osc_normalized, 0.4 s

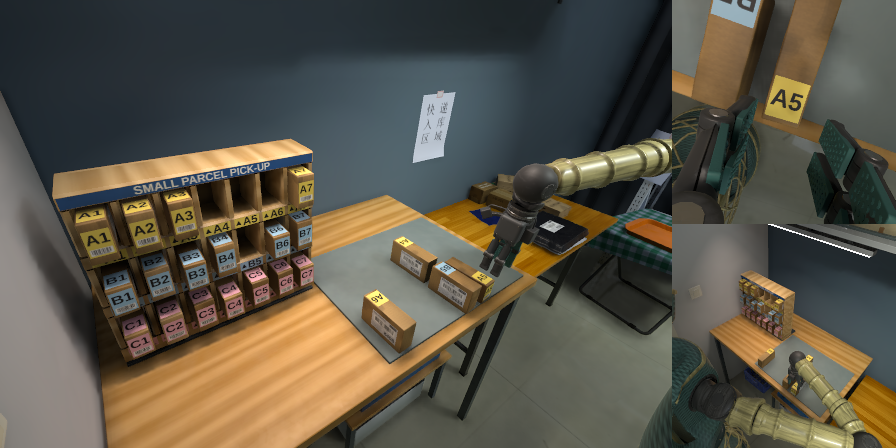R 462 -382 141, 7 -2 -100, -22 -98 0, 54. Base. Camera 393 433 649, 51 -69 -51, -79 -61 4

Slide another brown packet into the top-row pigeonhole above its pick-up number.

[0.004, 0.004, -0.113, 0.001, 0.000, -0.014, 0.03, 0.000, 0.000, 0.000]
